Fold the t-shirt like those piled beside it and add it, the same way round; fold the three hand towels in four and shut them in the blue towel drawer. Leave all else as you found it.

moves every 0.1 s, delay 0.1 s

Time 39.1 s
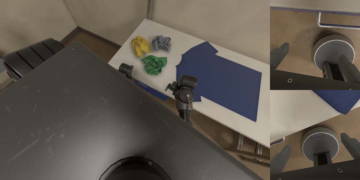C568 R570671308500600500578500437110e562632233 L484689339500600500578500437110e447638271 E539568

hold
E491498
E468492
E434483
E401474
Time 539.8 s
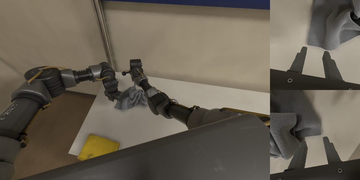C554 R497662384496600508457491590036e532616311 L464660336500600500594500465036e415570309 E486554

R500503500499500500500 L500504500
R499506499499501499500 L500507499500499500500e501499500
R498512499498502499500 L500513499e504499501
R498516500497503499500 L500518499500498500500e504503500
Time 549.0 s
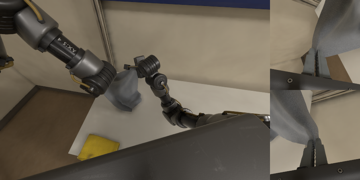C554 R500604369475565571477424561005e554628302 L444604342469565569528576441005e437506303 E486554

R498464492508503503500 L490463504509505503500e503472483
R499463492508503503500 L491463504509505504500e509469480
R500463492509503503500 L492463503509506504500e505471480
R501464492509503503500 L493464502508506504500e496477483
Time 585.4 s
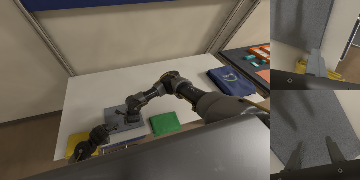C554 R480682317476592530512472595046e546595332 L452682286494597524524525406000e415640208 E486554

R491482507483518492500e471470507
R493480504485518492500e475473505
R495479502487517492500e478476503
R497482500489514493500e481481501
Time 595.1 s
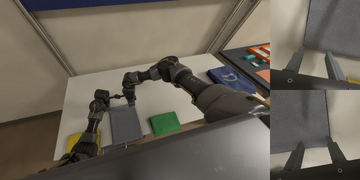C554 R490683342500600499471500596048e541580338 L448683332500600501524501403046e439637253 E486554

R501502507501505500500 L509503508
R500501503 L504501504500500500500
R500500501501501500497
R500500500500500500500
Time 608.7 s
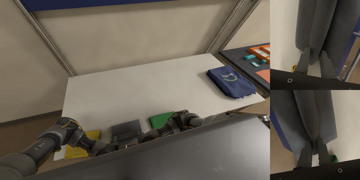C554 R506686287482569570483428567020e566634293 L466686278483570570517572432030e414621276 E486554

R500496500499500499500e503499501 L500496499
R500497499 L500496499
R500497498499500500500 L500497499499500500500
R501497498499500500500 L501497499
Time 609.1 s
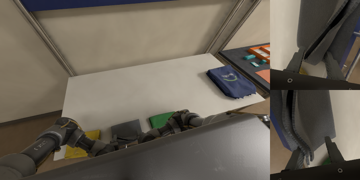C554 R506685287483570569483429568044e567633293 L466685277483570570517572432044e414621276 E486554

R501494497e501497506 L501495497
R501492495e497493515 L501492495
R502488494e491486526 L499489493499500499500
R504488494499500500500e486481534 L497488493
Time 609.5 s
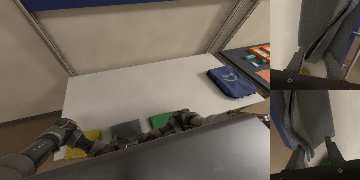C554 R506683286483571569483429569044e568632295 L467683276483570569517571432044e413621275 E486554

R506488496e477474540 L494488494499500500500
R509491499498500500500e472471540 L493490495
R508494502e479478528 L494493497
R505498502e491490513
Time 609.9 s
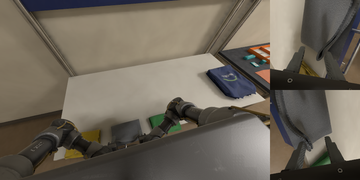C554 R508678284483571568483430569044e560624309 L465679274483571568517570431044e410621274 E486554

Re499499502
hold
hold
B497500500
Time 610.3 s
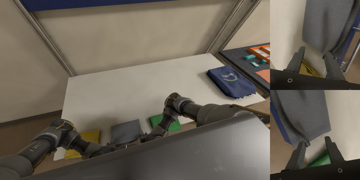C554 R509678285483572567483431570044e557621312 L464678274483571568517570431044e409621274 E486554

B488500500
B476500500
B463500500
R501498495501500500500 B452500500
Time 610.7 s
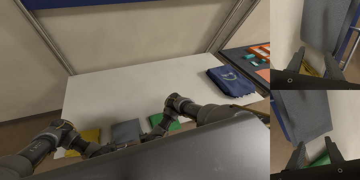C554 R510678284483573567483431570044e558621310 L465678273483572568517570430044e410621272 E486554

B443500500
B438500500
B434500500
R500500501 B433500500
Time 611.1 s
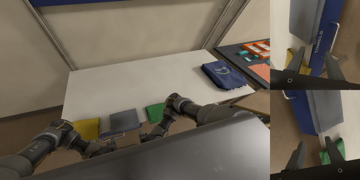C554 R509678285483572567483431570044e557621312 L464678274483571568517570431044e409621274 E486554

B437500500
B442500500
B450500500
B460500500
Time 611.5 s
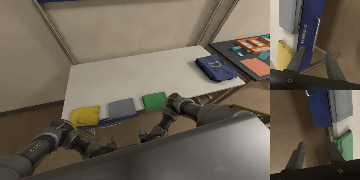C554 R509678285483572568483430570044e557621313 L464677274483571568517570431044e409621275 E486554

B472500500
B485500500
L500501502
hold
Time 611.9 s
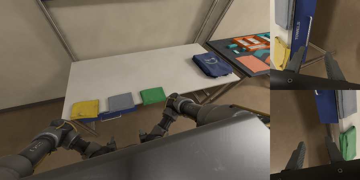C554 R509677285483572568483430569044e557621314 L464677274483571568517570431044e409621275 E486554

hold
hold
hold
L497501501499500500500
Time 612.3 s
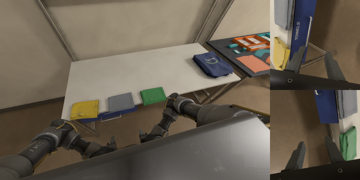C554 R510678284483572567483431570044e557621312 L465678273483571568517570431044e409621273 E486554

L492503506497500499500
L484507514493500498500
L477510518490500497497
L469515523486499497500
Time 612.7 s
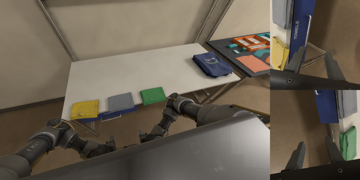C554 R509678285483572567483431570044e557621312 L462679276484574565518567428044e405619274 E486554

L467517524484499496500
L473515521486499496500
L484511514490500496500
L492508510493500497500
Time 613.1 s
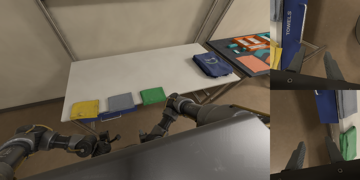C554 R510678285483572567483431570044e557621312 L450685284486586549521551417041e384614264 E486554

L495507510493501497500
L493508510493500498500
L488513511e508520452
L490517515500500500500
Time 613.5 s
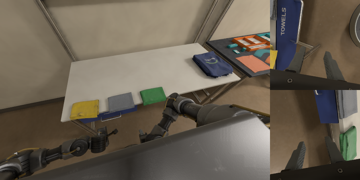C554 R509678285483572567483431570044e557621312 L447688288490591540523541412041e382625237 E486554

L499516517504500500500
L502514515507500501500
L501512510508500502500e497473566
L497511507509500503500e506476560
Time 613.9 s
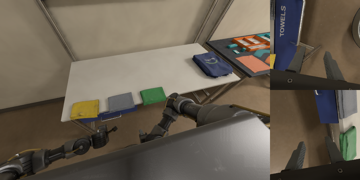C554 R510678285483572567483431570044e558621312 L446694294490590543523544413041e382622244 E486554

L500514505510500503500
L499517507512500504500
L500520511515500505500e548500545
L502521514516500505500e550520514
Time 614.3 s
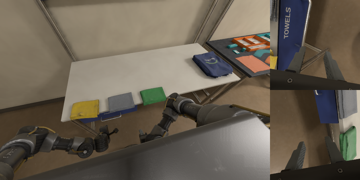C554 R510678285483572567483430570044e557621313 L445700298486582555521557421041e389615268 E486554

L503522513517500505500e546534486
L502522513518500505500e541537472
L502522515519500505500e539535467
L501522520519500505500e535532463
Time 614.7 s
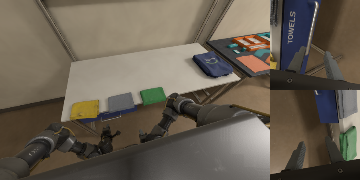C554 R509678285483572567483431570044e557621312 L445708303481567572517574435041e406624268 E486554

L499522524518500505500e534530459
L496519524516500505500e533525461
L496516520513500504500e534519467
L496511513509500503500e529513476
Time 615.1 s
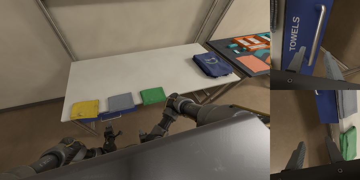C554 R509678285483572567483431570044e557621312 L445715313478546586512589456041e419635254 E486554

L496509507505499502500e521508483
L497506502e511504490
hold
hold
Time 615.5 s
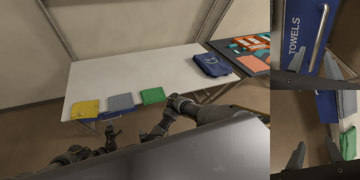C554 R509677285483572567483431570044e557621312 L444718318476537590509593465041e429639248 E486554

hold
hold
hold
L500501499
hold
